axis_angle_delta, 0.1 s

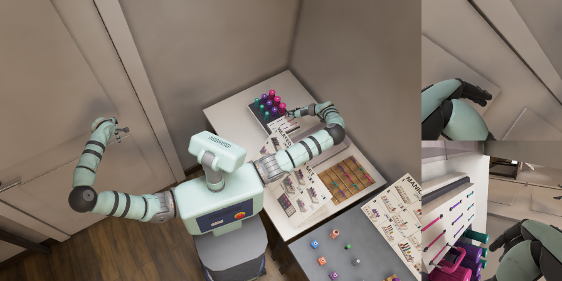R 415 -547 138, 77 10 -63, -10 99 4, 33, tips 13 8 105, 12 70 106, 5 36 62. L 441 330 414, 0 0 -100, -100 0 0, 81, tips 13 10 103, 18 -89 104, 3 -90 105. Base. Camera -431 72 1617, 49 -9 -87, -31 -95 -8

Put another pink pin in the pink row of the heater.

right position: -5.2 -1.7 0.8; rotation: 0.37 0.47 -0.80 11.2; gripper: 3.3; thumb: 0.0 -0.1 0.0; index: 0.0 0.0 0.0; middle: 0.0 0.0 -0.1
left position: -0.1 0.0 0.0; rotation: -0.87 -0.48 -0.05 0.1
base: 0.0 0.0 0.0
